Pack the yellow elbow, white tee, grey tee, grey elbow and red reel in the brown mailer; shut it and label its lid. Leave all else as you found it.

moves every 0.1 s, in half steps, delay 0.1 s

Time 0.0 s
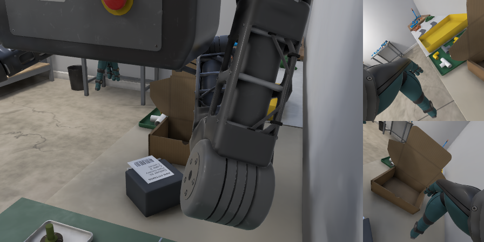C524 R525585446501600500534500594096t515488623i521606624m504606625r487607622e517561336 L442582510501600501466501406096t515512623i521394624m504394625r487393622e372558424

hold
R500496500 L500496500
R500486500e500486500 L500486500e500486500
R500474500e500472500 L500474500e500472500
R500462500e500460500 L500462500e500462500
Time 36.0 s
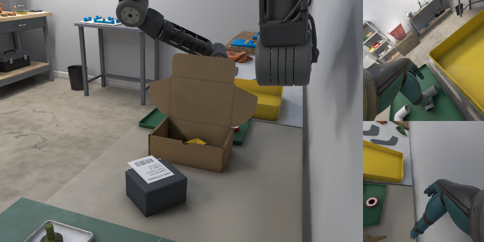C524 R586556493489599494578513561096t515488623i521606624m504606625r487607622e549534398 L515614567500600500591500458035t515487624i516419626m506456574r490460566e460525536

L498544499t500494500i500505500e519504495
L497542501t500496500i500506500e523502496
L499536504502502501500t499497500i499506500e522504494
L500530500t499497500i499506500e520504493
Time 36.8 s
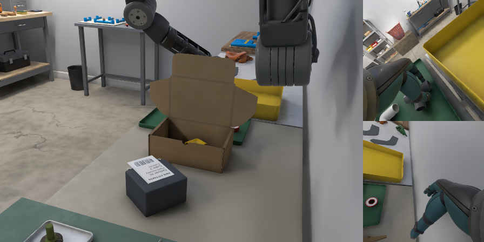C524 R586556493489599494578513561096t515488623i521606624m504606625r487607622e549534398 L515627567500600501591500458017t515477624i515433626m506456574r490460566e467527534

Lt500498500i500503499
Lt500494499i501507498m500500499r500500499
Lt501488497i502513496m500500497r500500497
Lt502483495i503517494
Lm500500497r500500497
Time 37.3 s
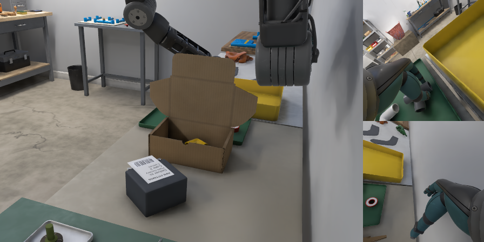C524 R586556493489599494578513561096t515488623i521606624m504606625r487607622e549534398 L515627567500600501591500458013t515475625i515437626m507456573r490460565e467527534

Lt501483496i503517495m500500497r500500497
Lm500500497r500500497
L500496500m500500497r500500497
L500476500
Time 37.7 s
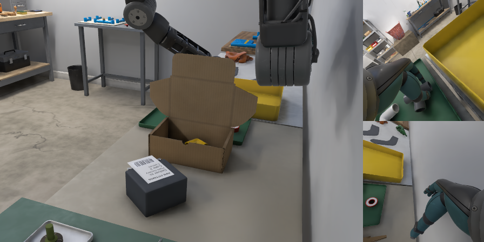C524 R586556493489599494578513561096t515488623i521606624m504606625r487607622e549534398 L514627567500600501591500458013t515474624i516438626m507456569r490460560e467527534

L497452501i502517494m500500497r500499497
L481438503500508500500
L464436505500518500500t502483495m500500497
L442444505500528500500m500500497r500499499
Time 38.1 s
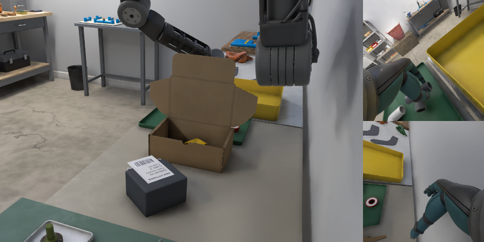C524 R587556493489599494578513561096t515488623i521606624m504606625r487607622e549534398 L513618567500600501590500456013t515475624i515438626m507456566r490459557e460525536

L430454503497536501500
L423458500497538501500e401442539
L417458498500538500500t502483496m500499499r500499499e405428540
L410458493500538500500e407416539
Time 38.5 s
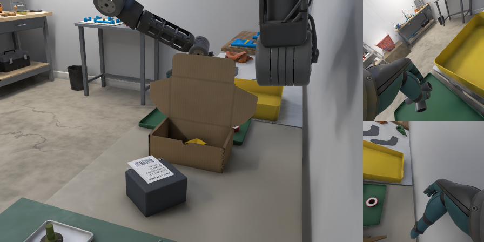C524 R586556493489599494578513561096t515488623i521606624m504606625r487607622e549534398 L499607568500600500576500435013t515475624i515438626m507456563r490458557e439516543

L406460482500538500500e414406537
L404460475500538500500e428396541
L405458469499536502500
L406460461497532501500
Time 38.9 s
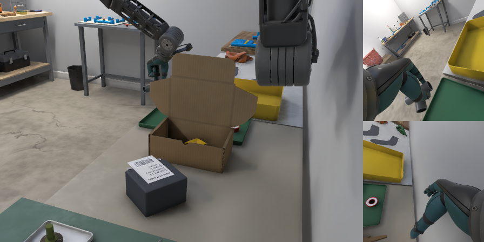C524 R586556493489599494578513561096t515488623i521606624m504606625r487607622e549534398 L479598565501600501555501417013t516475624i515438626m507455562r490457556e421496552

L408464451498530499500
L411468442500528500500
L418470436500526500500
L424474425500522500500
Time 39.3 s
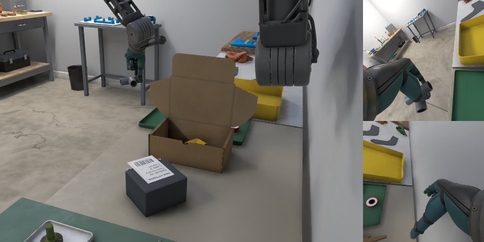C524 R586556493489599494578513561096t515488623i521606624m504606625r487607622e549534398 L460590555500600501534500406013t516475624i515438626m507455562r490457556e415475559

L431476417500518500500
L444480407499516502500
L457484401499514502500
L477488394500512500500
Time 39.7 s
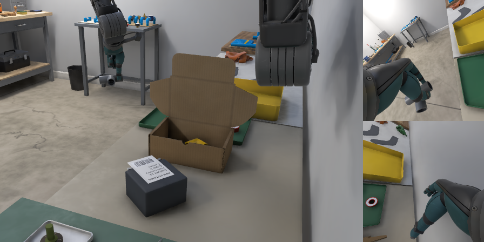C524 R586556493489599494578513561096t515488623i521606624m504606625r487607622e549534398 L445585538500600501520501402013t516475624i515438626m507455562r490457556e413470559

L496492391500508500500
L523496393500506500500
L544500399
L565504412e486578421
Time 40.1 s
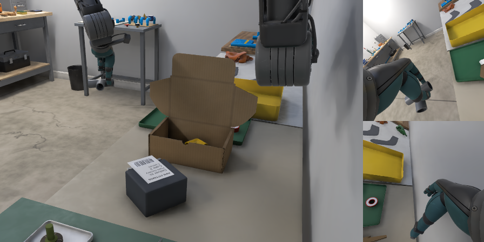C524 R586556493489599494578513561096t515488623i521606624m504606625r487607622e549534398 L445583512500600501513501401013t516475624i515438626m507455562r490457556e404484542

L579508424498496499500e500582423
L591512437498494499500e512584421
L597514446500492500500
L602516454500490500500e526578401
